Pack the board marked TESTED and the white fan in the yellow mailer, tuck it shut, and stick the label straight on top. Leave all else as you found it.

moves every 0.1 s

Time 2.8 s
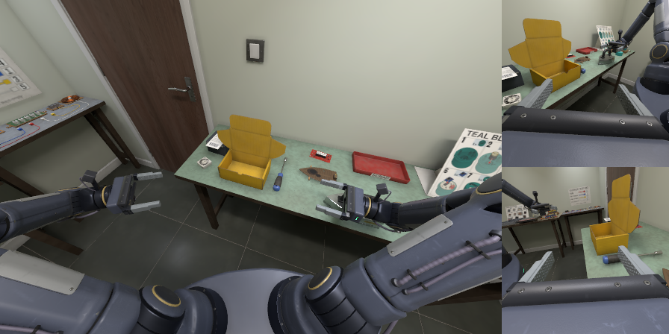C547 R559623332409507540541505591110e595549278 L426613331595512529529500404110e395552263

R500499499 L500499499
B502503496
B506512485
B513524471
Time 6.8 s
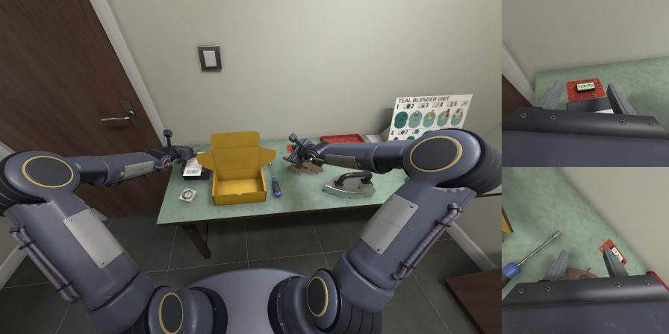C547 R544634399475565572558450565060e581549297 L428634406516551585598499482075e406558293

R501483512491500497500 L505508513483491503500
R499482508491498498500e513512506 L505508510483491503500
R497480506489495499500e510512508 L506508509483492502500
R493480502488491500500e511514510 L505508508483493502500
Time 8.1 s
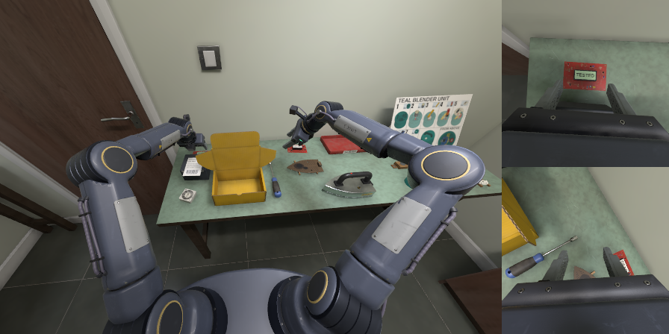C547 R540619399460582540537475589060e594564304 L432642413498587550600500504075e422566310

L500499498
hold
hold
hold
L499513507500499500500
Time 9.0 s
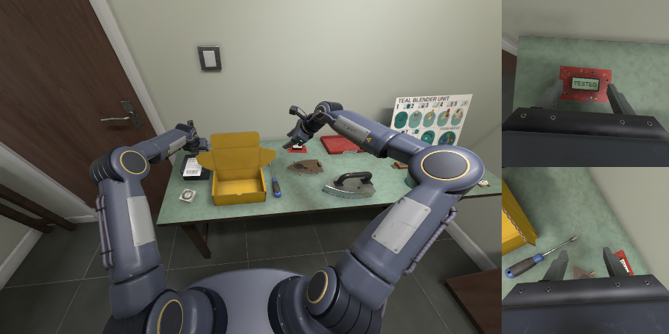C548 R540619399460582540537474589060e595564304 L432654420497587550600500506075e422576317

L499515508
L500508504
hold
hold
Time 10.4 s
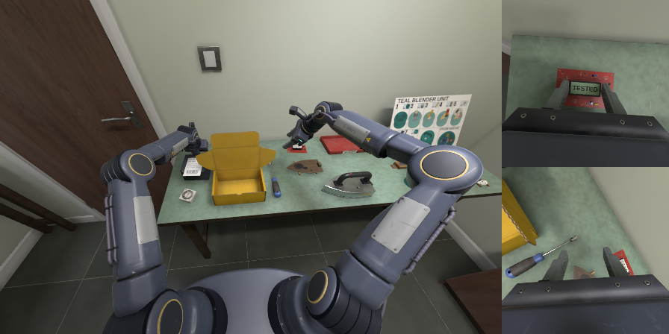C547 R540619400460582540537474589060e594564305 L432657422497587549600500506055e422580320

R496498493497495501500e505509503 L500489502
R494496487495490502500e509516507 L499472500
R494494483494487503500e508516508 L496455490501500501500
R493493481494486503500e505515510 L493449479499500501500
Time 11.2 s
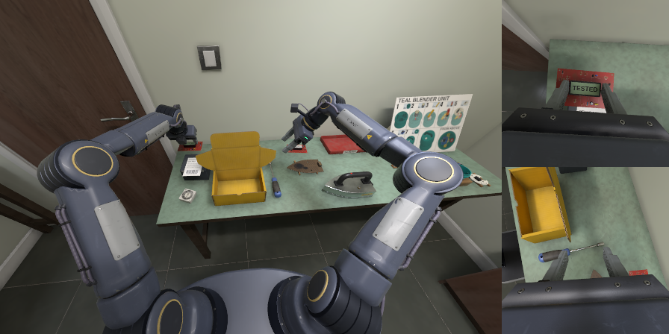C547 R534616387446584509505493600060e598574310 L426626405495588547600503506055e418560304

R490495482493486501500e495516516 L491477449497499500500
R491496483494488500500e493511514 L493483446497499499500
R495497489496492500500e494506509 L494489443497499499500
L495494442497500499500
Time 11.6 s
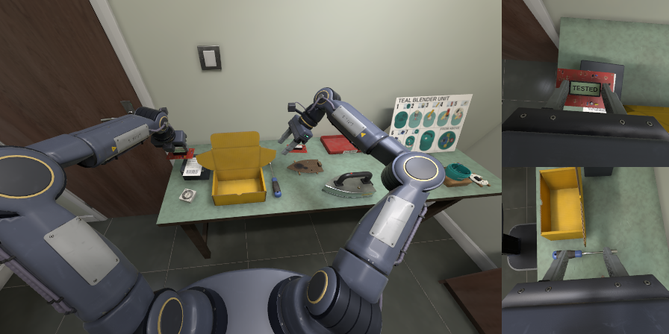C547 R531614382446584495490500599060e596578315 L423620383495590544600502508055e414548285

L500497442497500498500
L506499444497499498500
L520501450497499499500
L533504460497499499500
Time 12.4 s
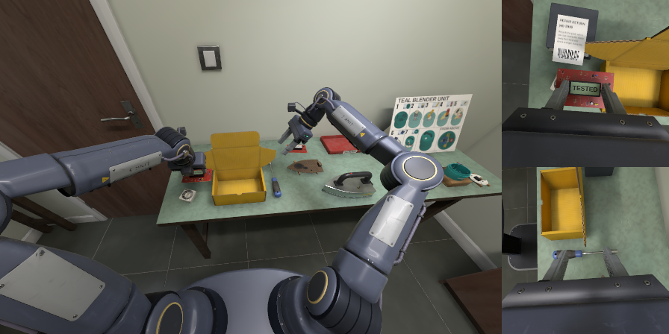C547 R531614382446584495490500599060e596578315 L450623358496592539600500509055e418539268

L555508510
L554509511
L551512510
L546515509
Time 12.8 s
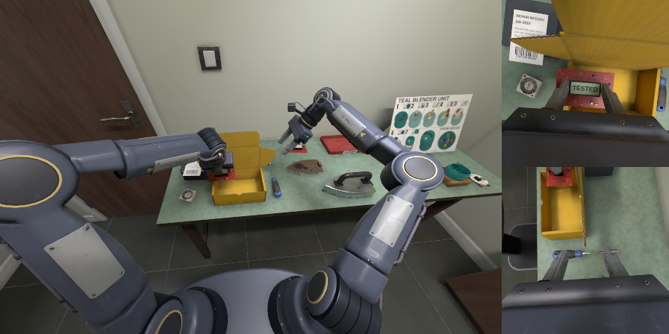C547 R531614382446584495490500600060e596578315 L473628362496592539600500509055e426542283

L530511505500500499500
hold
hold
L498499499500500500500
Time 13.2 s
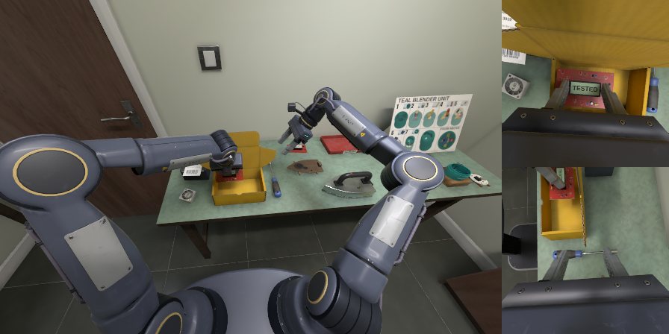C547 R531614382446584495490500600060e596578315 L477630364497592539600500510055e431544288

R499499499
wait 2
R499499498
hold
R499498498
hold
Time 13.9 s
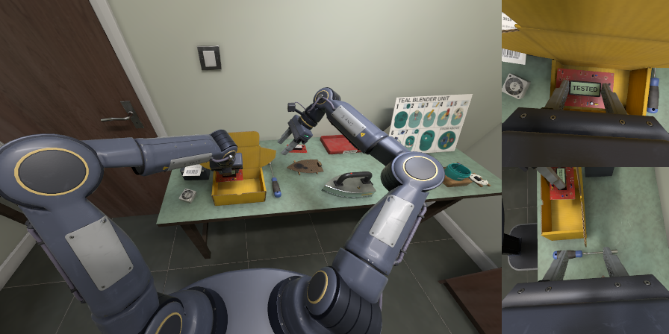C547 R531614382446584495490500600060e596578315 L477630364496592539600500510055e431544288

hold
hold
R499500499 L500517499500500500508
L500535499e510506514
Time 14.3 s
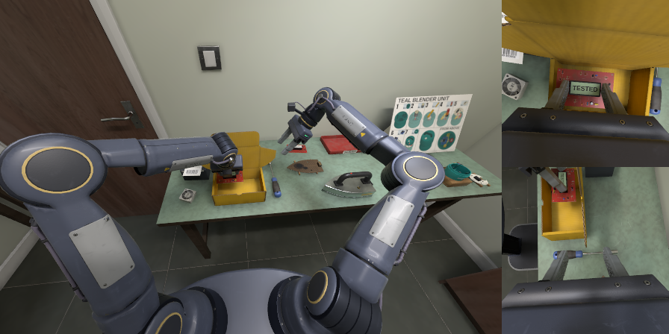C547 R531614382446584495490500600060e596578315 L477635364496592539600500510055e431544290

L500544499
L500540498
L499533498
L499525498
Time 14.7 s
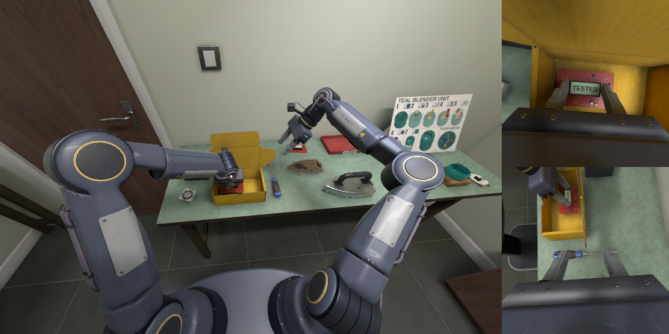C547 R531614382446584495490500600060e596578315 L477651364496592539600500510055e436548297

L500517499
L500513499
L499507499
hold
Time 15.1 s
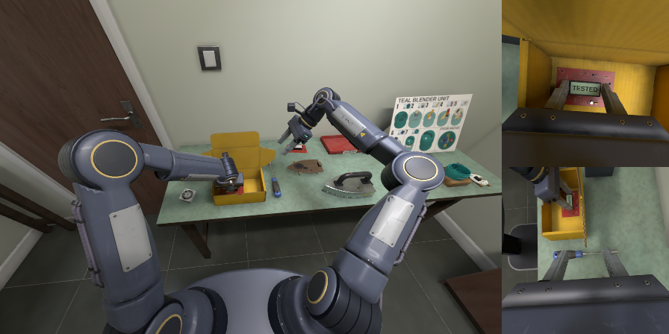C547 R531614382446584495490500600060e596578315 L477656364496592539600500510055e438550300

hold
L499500499500500500520
hold
hold
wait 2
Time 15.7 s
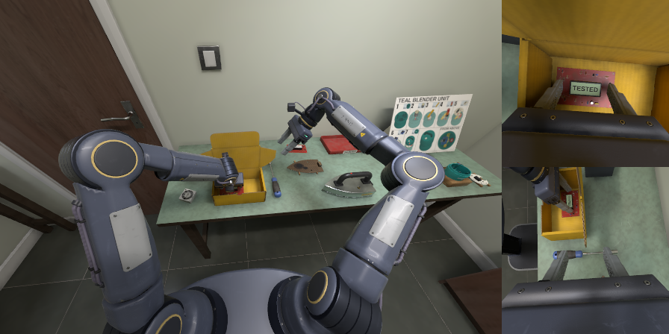C547 R531614382446584495490500600060e596578315 L477656364496592539600500510076e438550300

hold
L500494499
L500485499
L500473499
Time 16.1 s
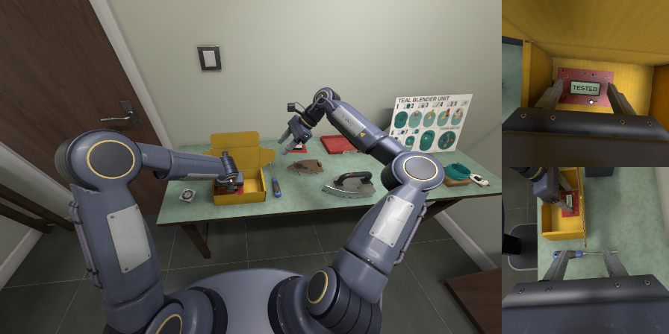C547 R531614382446584495490500600060e596578315 L477654363496592539600500510076e437549298

L499460499
L497453498503500500500
L491454496507501500500
L486465494512501500500
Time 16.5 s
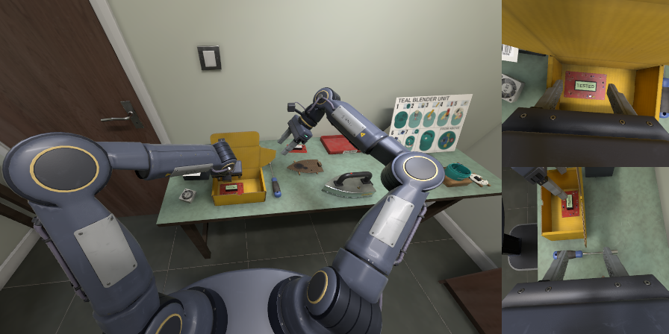C547 R531614382446584495490500599060e596578315 L476636363496590543600500509076e432543288

L482479494516501500500
L481490493517502500500
L482496493516503500500
L484498494513502499500
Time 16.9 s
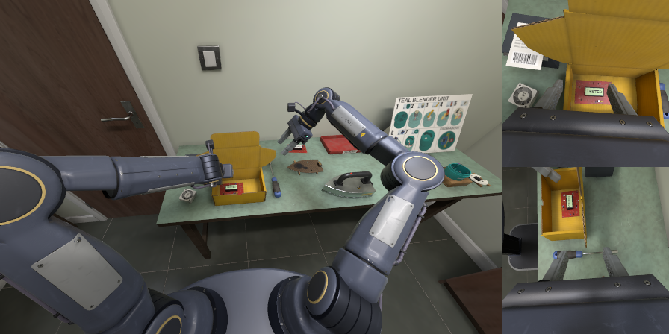C547 R531614382446584495490500599060e596578315 L468630361498578563600498506076e429538275

L484499494511502499500
L482501496509503499500
L479502497507503499500
L476504497505504499500
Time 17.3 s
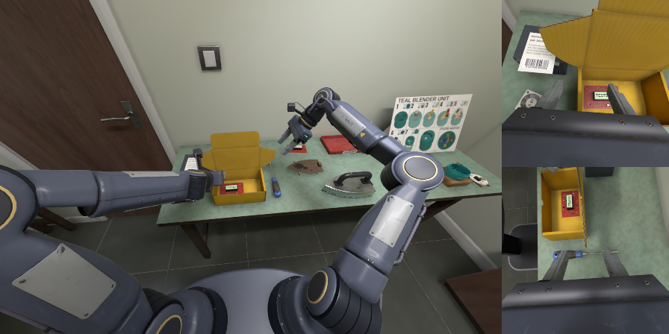C547 R531614382446584495490500599060e596578315 L461631359502568573600495502076e425537270

L473505498504505499500
L467510499501506500500
L461513500497508500500
L455516494494510501500
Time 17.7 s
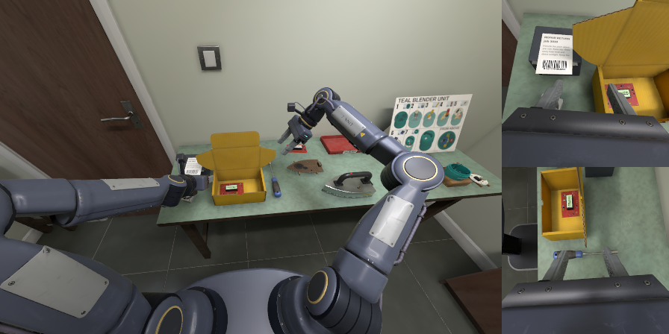C547 R531614382446584495490500600060e596578315 L447635359509567573600495492076e419538267

L455516482492511503500
L459515469491511505500
L465513459492511506500
L475510462493509505500
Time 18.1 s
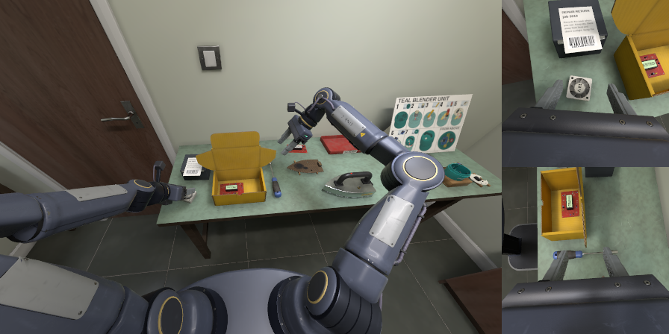C547 R531614382446584495490500599060e596578315 L430641347516577562597499476076e415538258

L489505480
L498502495499502501500
hold
L500500500500500500500
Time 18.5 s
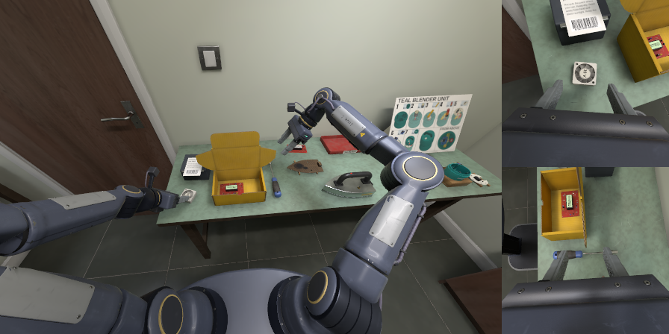C547 R531614382446584495490500600060e596578315 L427643343517579559596500472076e415538255

L501505503
L502515509
L503523515500501500500
L504526518
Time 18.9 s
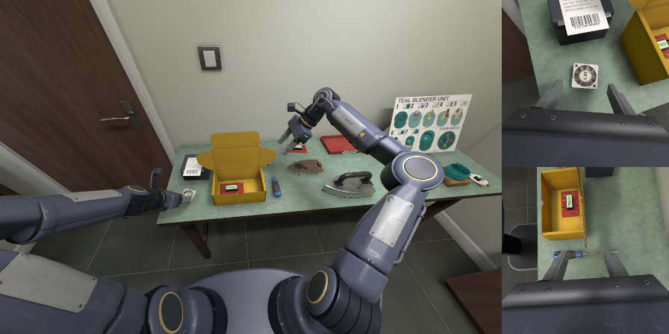C547 R531614382446584495490500600060e596578315 L428648347517579559596500472076e411541263

L505525518
L505522516
L504516512
L502507505
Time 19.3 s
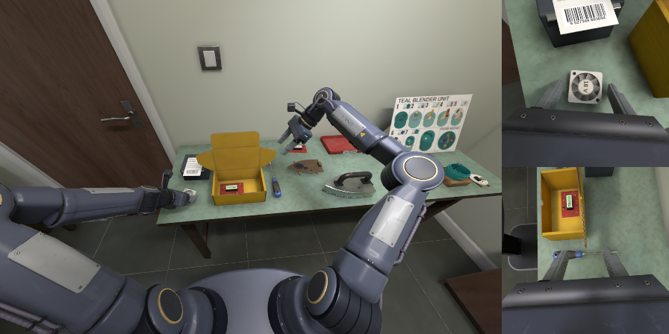C547 R531614382446584495490500600060e596578315 L430658354518579559596500471076e402550274

hold
hold
hold
R500499499 L500499499500500500474
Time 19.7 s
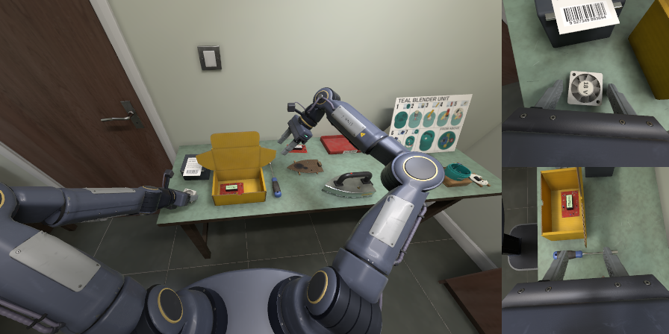C547 R531614382446584495490500600060e596578315 L430658354518579559596500471076e401550274

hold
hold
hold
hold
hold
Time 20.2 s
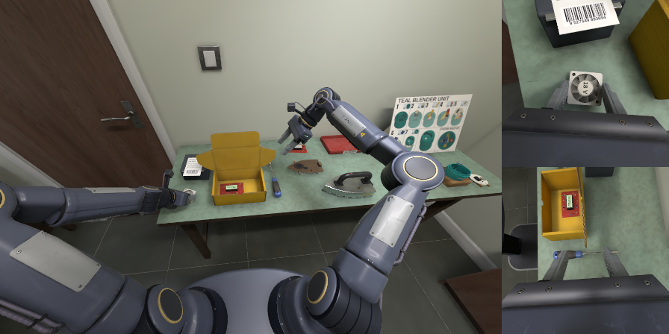C547 R531614382446584495490500600060e596578315 L430658354518579559596500471055e401550274

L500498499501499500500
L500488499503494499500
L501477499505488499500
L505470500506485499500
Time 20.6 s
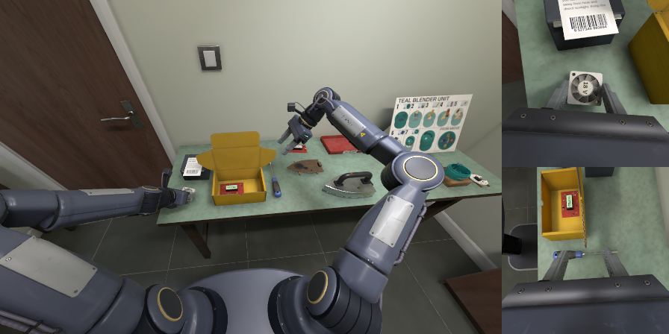C547 R531614382446584495490500599060e596578315 L430653354513576563598500480055e402549271

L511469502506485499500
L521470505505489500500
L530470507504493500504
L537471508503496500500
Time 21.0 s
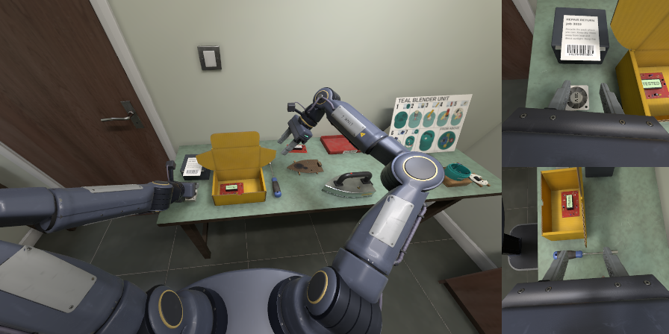C547 R531614382446584495490500599060e596578315 L438641356502572570600500497050e409543267

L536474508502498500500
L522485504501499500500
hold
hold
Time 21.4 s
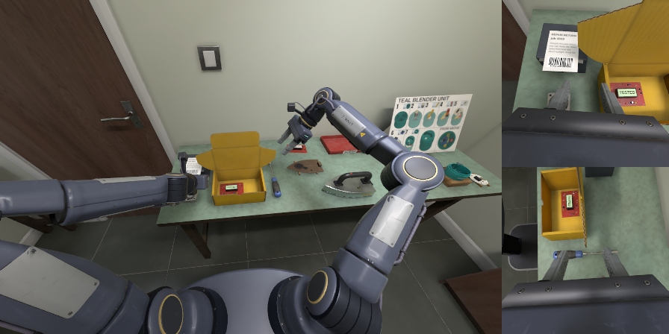C547 R531614382446584495490500600060e596578315 L448634358500570571600500499050e412542268

L489508491499498500525
L478517483497496500500
L470526477496495499500
L468532476495494499500
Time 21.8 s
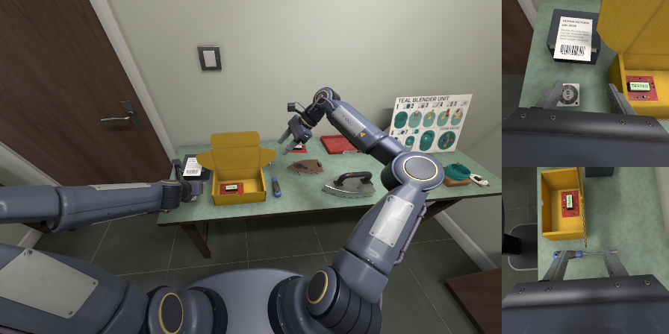C547 R531614382446584495490500599060e596578315 L440641352497573568600500504075e411542267

L475537488495495500500
L483538502496496500500
L491532510
L496520511
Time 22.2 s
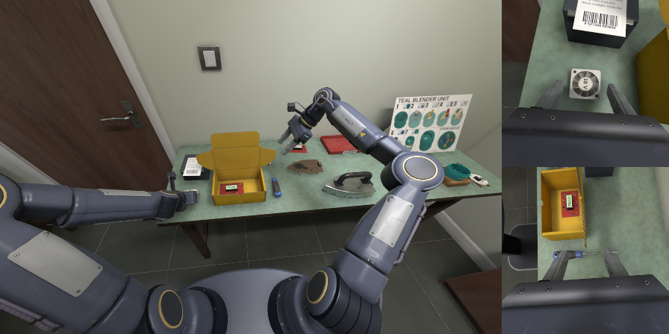C547 R531614382446584495490500600060e596578315 L433656351494577564600500509075e404549277

L499510507
hold
hold
hold
hold
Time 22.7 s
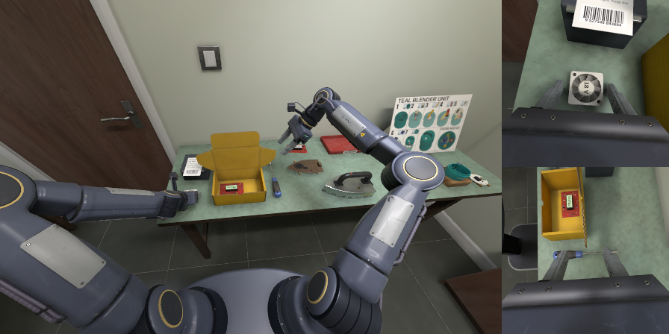C547 R531614382446584495490500600060e596578315 L432658354494577564600500510075e403552280

L500499499500500500472
hold
hold
hold
hold
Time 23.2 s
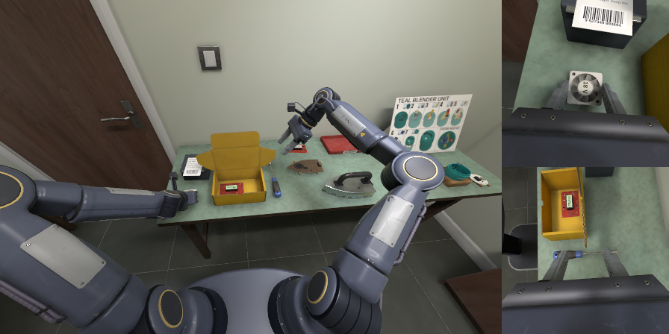C547 R531614382446584495490500600060e596578315 L432658354494577564600500510055e403552280

hold
L500497499
L500485499
L502472500
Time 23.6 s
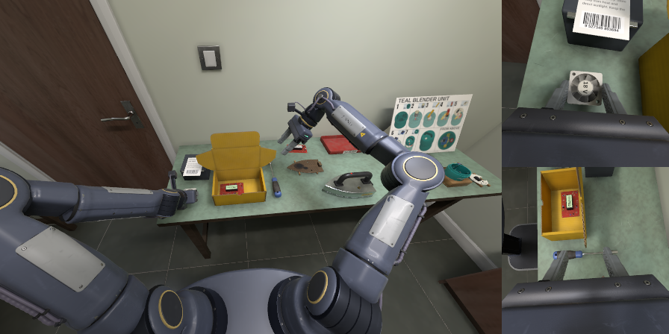C547 R531614382446584495490500600060e596578315 L432654353494577564600500510055e404550278

L509463501501499500500
L517462502502499500500
L528463504502499500500
L537466506502500500500
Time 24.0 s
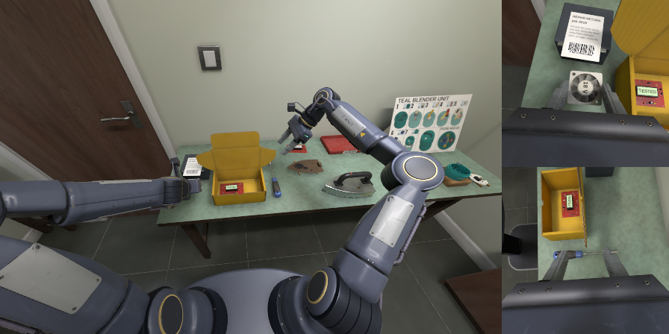C547 R531614382446584495490500599060e596578315 L442639355493575566599500511055e412542269

L544470507500500500500
L547475507496500500500
L551481506492500499500e508505525
L552485506490500498500
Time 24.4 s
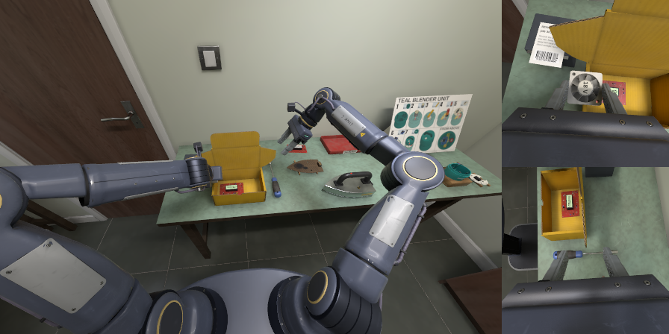C547 R531614382446584495490500600060e596578315 L462629358493580560599500511055e417542275

L551488506488501498500
L553489506486502498500
L553493505486501498500
L553498505487501499500
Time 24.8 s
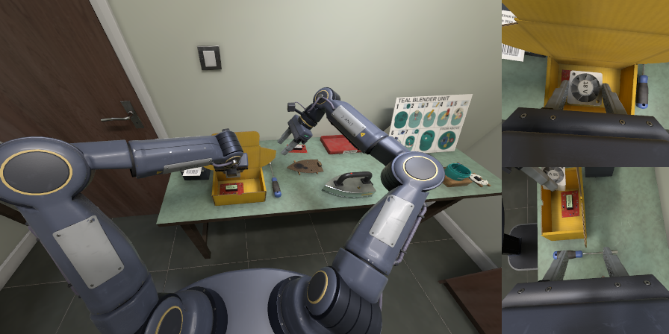C547 R531614382446584495490500600060e596578315 L485625361496590542600500509055e425547291

L548509505488501499500
L542517504489500499500
L525514502
L508504500499500499500
